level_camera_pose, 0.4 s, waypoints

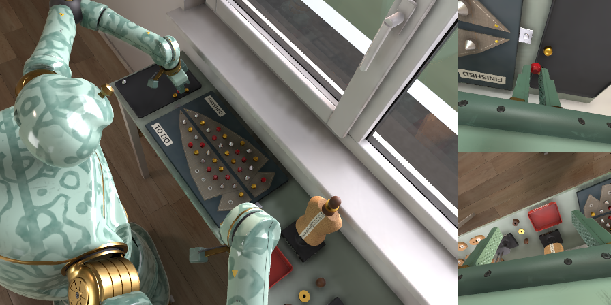R 74 753 168, 0 100 0, -44 0 90, 110. L -100 998 824, 17 98 14, -59 -2 81, 15. Base. Camera 1847, 6 87 49, 100 -7 0
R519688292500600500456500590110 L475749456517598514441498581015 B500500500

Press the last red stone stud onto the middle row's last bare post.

L491749422517597515441498581000
